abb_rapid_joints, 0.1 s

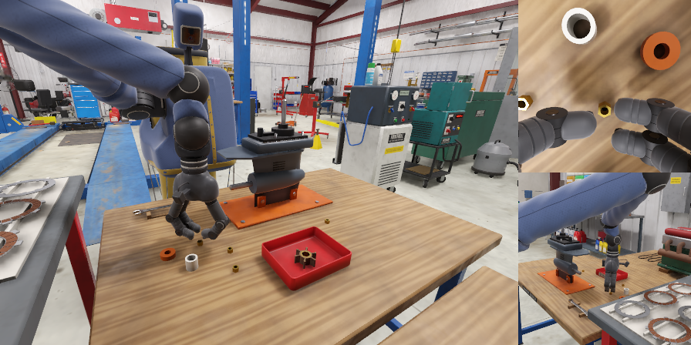R joints 122 33 -127 116 -63 16 -55, 688 -177 27, -1 0 -100, -73 -68 1, 14, tips 0 -19 158, 15 17 160, -15 17 160. Torso joints 443. Camera 1212 -310 384, -81 48 -33, 50 87 2
MoveAbsJ [121.5,33.2,-126.8,116.0,-62.9,15.7,-55.0], vmax, fine, tool0;
g_MoveTo 13.5;
Set_thumb [0.0,-18.7,158.3];
Set_index [15.2,17.4,159.8];
Set_middle [-15.2,17.3,159.9];
Set_torso [443.2];

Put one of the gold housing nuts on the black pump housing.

MoveAbsJ [119.0,33.7,-125.4,115.4,-63.9,14.0,-56.1], vmax, fine, tool0;
g_MoveTo 13.2;
Set_thumb [0.0,-18.5,158.1];
Set_index [15.2,17.5,159.8];
Set_middle [-15.2,17.4,159.7];
